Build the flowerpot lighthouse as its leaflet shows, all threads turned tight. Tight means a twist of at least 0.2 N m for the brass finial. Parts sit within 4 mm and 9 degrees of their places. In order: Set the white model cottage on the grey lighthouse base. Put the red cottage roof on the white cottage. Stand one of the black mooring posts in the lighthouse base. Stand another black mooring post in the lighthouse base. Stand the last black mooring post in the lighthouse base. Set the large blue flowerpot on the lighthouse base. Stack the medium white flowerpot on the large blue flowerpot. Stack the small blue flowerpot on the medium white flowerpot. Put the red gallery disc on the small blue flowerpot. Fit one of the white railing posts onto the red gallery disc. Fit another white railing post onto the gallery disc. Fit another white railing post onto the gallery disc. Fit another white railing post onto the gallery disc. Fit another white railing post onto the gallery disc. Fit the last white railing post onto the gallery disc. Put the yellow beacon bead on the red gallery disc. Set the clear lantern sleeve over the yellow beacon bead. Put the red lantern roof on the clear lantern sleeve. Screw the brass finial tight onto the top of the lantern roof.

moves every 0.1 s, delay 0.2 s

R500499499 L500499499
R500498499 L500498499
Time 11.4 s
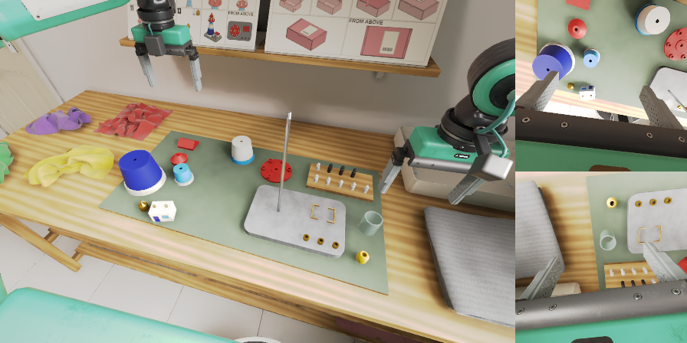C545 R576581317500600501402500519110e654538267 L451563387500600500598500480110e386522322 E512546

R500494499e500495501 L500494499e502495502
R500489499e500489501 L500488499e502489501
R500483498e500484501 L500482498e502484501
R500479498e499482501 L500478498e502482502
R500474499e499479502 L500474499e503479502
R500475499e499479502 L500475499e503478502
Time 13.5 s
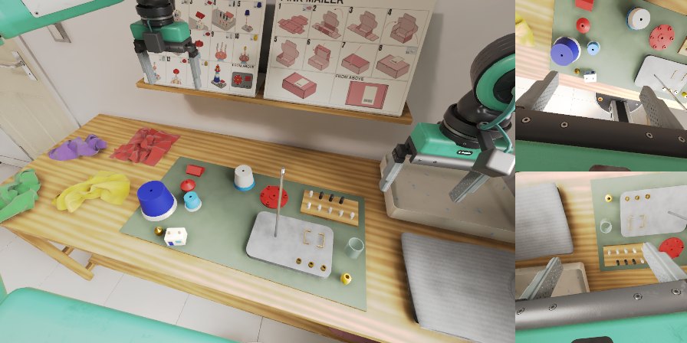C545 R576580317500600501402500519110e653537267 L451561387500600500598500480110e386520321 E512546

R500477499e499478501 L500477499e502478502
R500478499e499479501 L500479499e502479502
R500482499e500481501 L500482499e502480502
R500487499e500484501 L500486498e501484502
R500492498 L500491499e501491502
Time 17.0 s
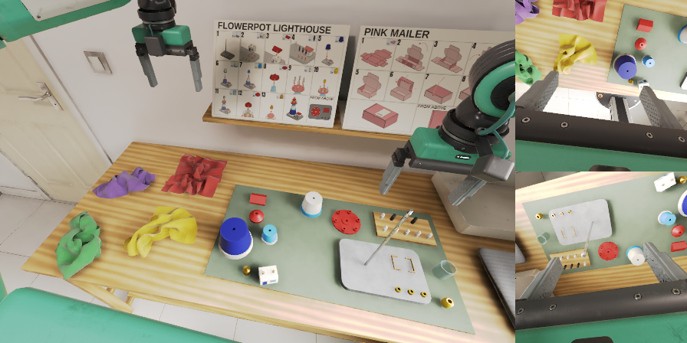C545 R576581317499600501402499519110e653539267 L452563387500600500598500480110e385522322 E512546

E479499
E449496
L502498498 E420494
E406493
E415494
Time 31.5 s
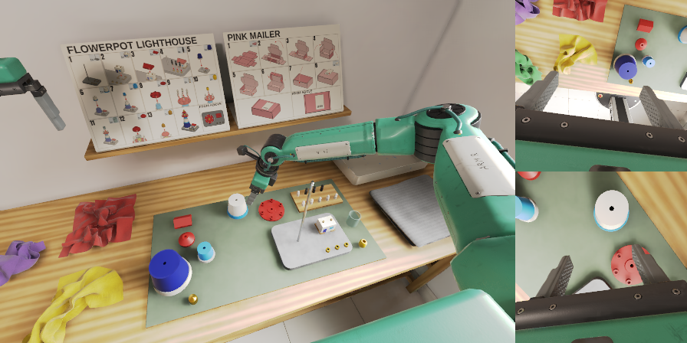C544 R491650381468594509531501595080e590563347 L387563346500600500596500526110e358522258 E485544

R439508495501525500500e435508508
R440512493501527500500e434511503
R442516492501528501500e433516498
R444519491501528501500e430519493
R447521491501527500500
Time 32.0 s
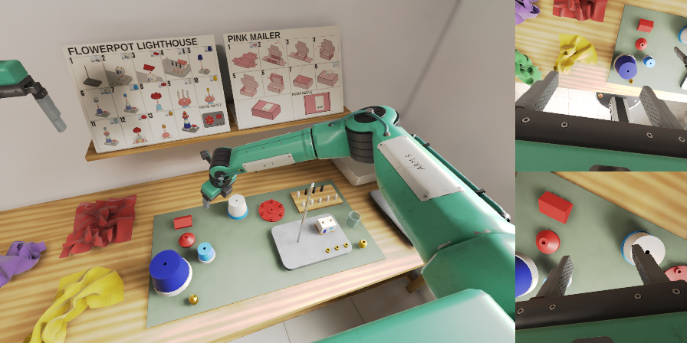C544 R459656378476594523570500571080e557568350 L387564346500600500596500526110e358523258 E485544

R452523491501525500500
R458525492501522501500
R466527494501519501500
R475527497501515500500
R486524501500510500500
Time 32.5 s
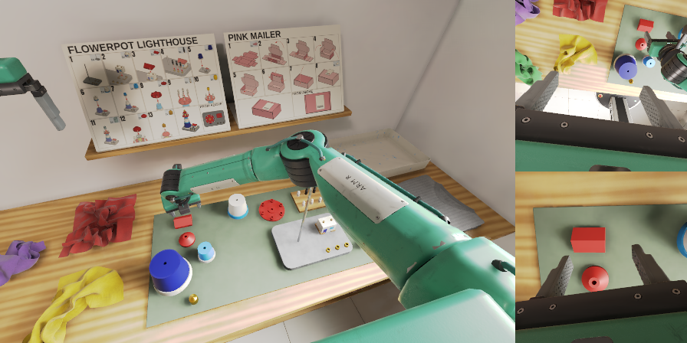C544 R436667374487594531592500539080e530577343 L387563346500600500596500526110e359522258 E485544

R494520504500505500500
R500513504500502501500
R502507501
R502501501
hold
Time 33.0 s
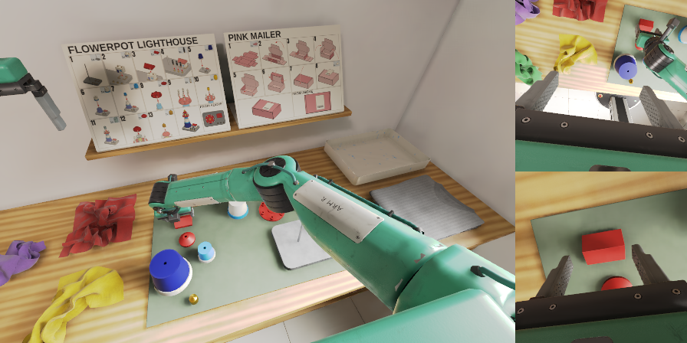C544 R429678375490594532596501526080e517588333 L388563346500600500596500526110e359522258 E485544

hold
hold
hold
hold
R503499499
hold
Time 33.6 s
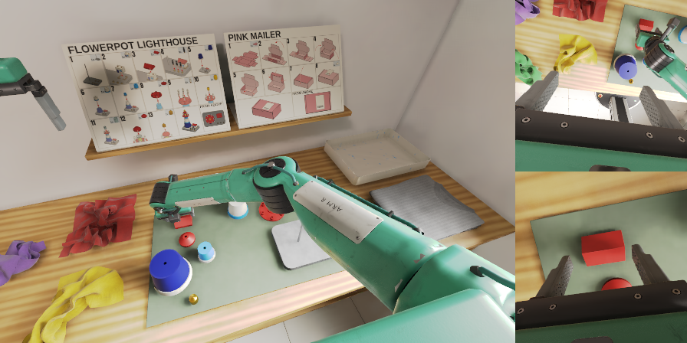C544 R429678375490594532596501527080e516588333 L387563346500600500596500526110e359522258 E485544

R503498499
hold
hold
hold
R500508503
R499517506501501500500
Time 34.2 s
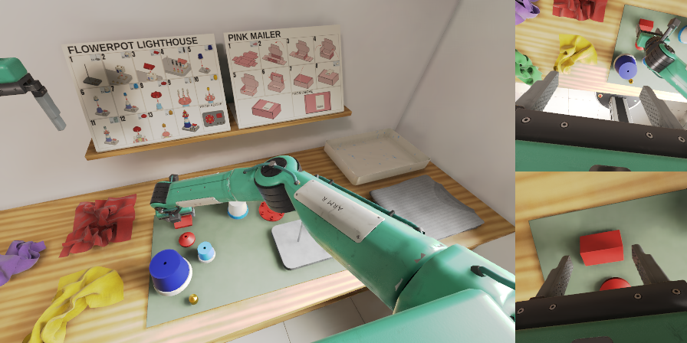C544 R430678375490594532596501527080e517587334 L388563346500600500596500526110e359522258 E485544

R499521506
R500517506
R501511503500500500500
R501504501
hold
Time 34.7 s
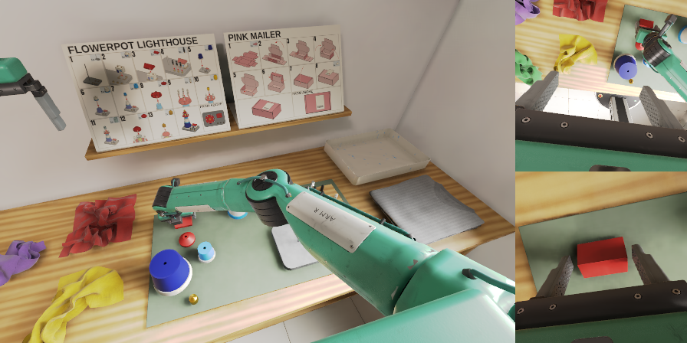C544 R429687379491594533597500526080e512594327 L387563346500600500596500526110e359522258 E485544

hold
R502498499500500500460
R502498499500500500460
R502498499500500500460
R502498499500500500490
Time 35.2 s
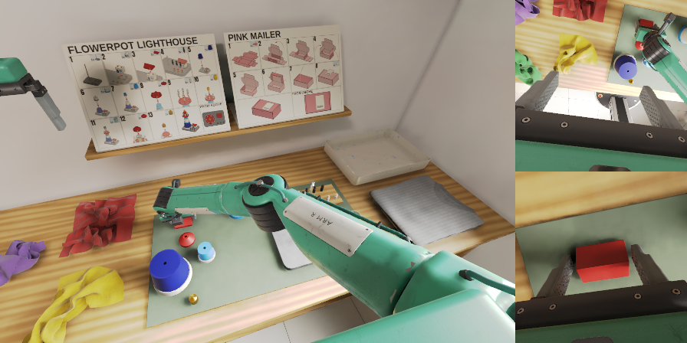C544 R429688379491594533597500526069e511595327 L388563346500600500596500526110e359522258 E485544

R502498499500500500490
R501498499500500500490
hold
hold
hold
hold
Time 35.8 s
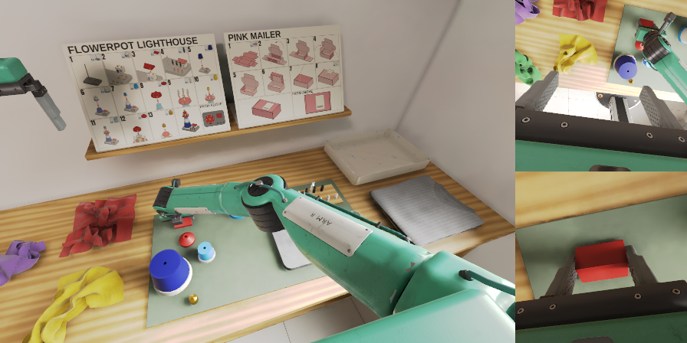C544 R429688379491594532597500526063e511595326 L388563346500600500596500526110e359522258 E485544

hold
R502487499
R504474499
R511466503
R520464505
R535464511
R549467514
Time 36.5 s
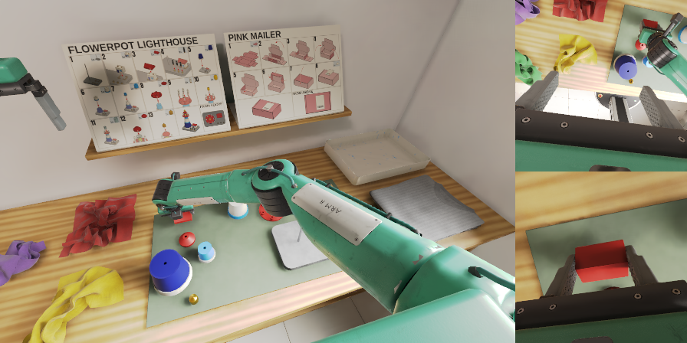C544 R432678380491594533597500526063e516589332 L388563346500600500596500526110e359522258 E485544

R557471516e556473525
R560474516e556475520
R561477515e556479515
R562480514e555482511
R562482513500499500500
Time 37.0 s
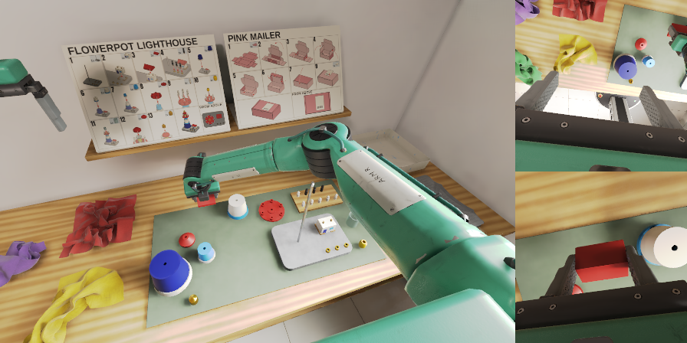C544 R460661388491594533597500526063e548572348 L387564346500600500596500526110e358523258 E485544

R563483512
R563485511
R564486509499500499500
R565487507e552488492
R564488505e553487488
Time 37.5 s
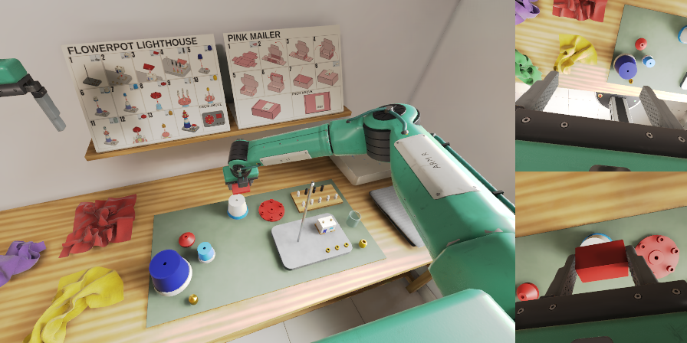C544 R492653395490594533596500527063e579564349 L387563346500600500596500526110e358522258 E485544

R565490502e552489485
R565492500e551491482
R565494496500499500500e551494478
R564496492e550495475
R563498487
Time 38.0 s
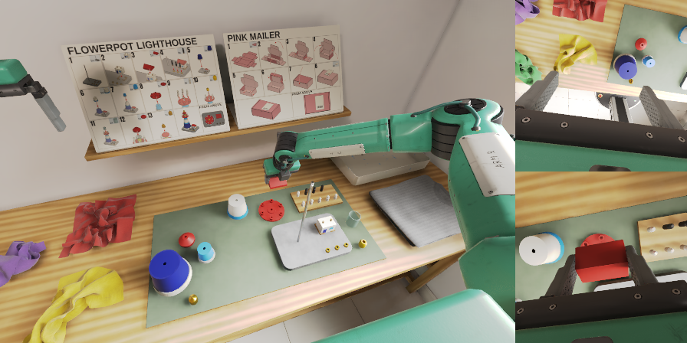C544 R522648397491594533596500527063e601558343 L387563346500600500596500526110e358522258 E485544

R562503482
R557508475
R550513469
R539518465e529504472
R528522464
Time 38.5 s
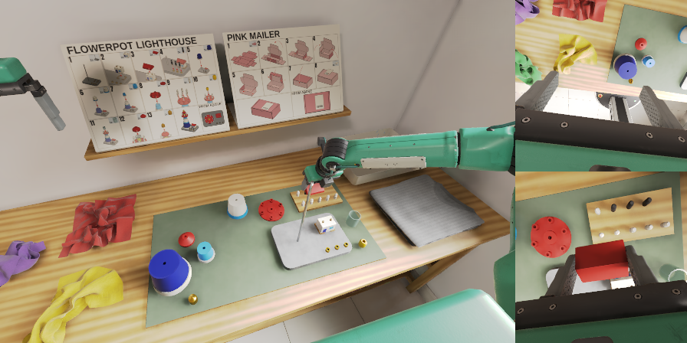C544 R556651387490594533596500528063e632558323 L387563346500600500596500526110e358522258 E485544

R517524468
R510526473
R503525482499499500500
R501523490
R500515496500500500500
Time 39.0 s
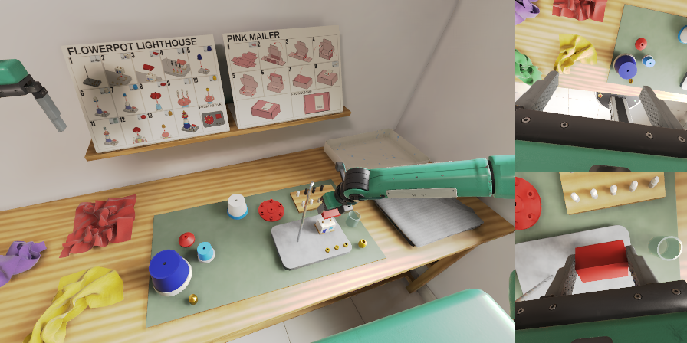C544 R565663373491594533596500528063e639562315 L387564347500600500596500526110e358523259 E485544

R500507498
hold
hold
hold
hold
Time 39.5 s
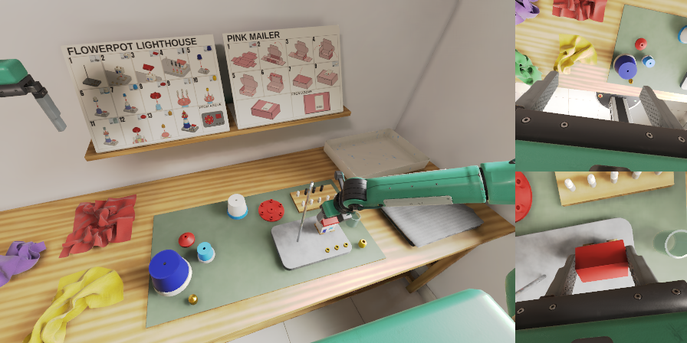C544 R565669371491594532596500528063e638565316 L387564346500600500596500526110e358523259 E485544

hold
hold
R499499499
R498499499
hold
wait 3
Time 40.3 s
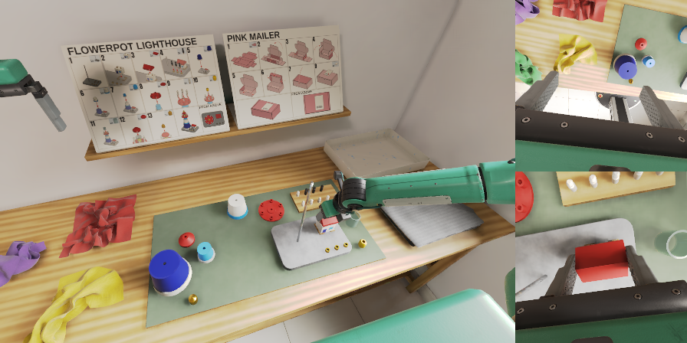C544 R565669371490594532596500528063e638565316 L387564347500600500596500526110e358523259 E485544

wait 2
R500500499
R500501499
R499503499
R499504499500499500500
R500505499e496499505
R501505498
R500504499
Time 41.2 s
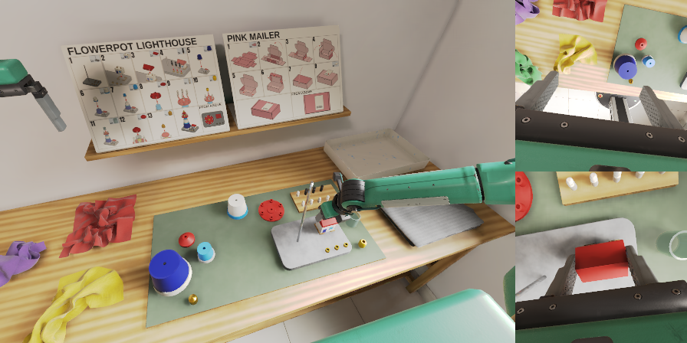C544 R565671371490594532596500529063e637566317 L387564347500600500596500526110e358523259 E485544

R500503499
hold
hold
R500500499500499500512
hold
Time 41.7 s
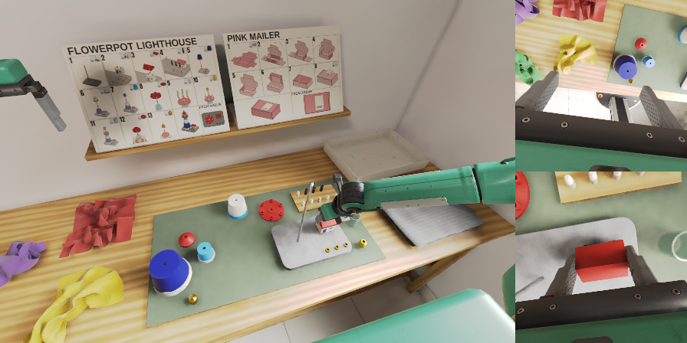C544 R565672372490594532596500529063e637566318 L387563347500600500596500526110e358523259 E485544

hold
hold
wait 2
R501486494
R502473491500501500500
R503470492499502500500
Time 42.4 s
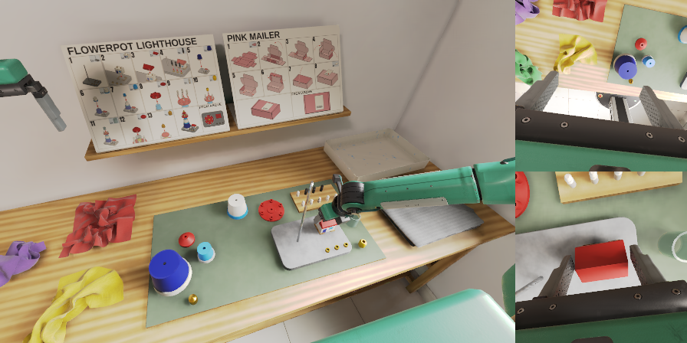C544 R565672371490594532595500530075e637566318 L387563347500600500596500526110e358523259 E485544

R501476499498503500500
R497480517495507499500
R492484536492512498500e476490529
R488492549490517498500e460494542
R486500555488521498460
